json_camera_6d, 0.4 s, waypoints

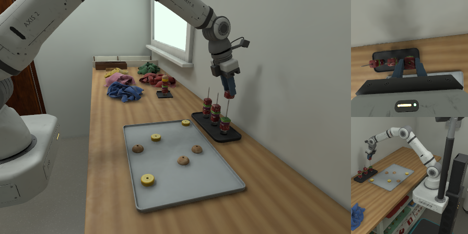R 201 -98 761, 33 81 49, 30 40 -87, 30. Base. Camera 412, 4 -91 -42
{"arm": {"position": [0.201, -0.098, 0.761], "rotation": [0.895, -0.430, 0.117, 0.304, 0.399, -0.865], "gripper": 0.030}, "base": [0.000, 0.000, 0.000]}

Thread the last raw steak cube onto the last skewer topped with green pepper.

{"arm": {"position": [0.200, -0.044, 0.786], "rotation": [0.895, -0.430, 0.116, 0.304, 0.399, -0.865], "gripper": 0.027}, "base": [0.000, 0.000, 0.000]}
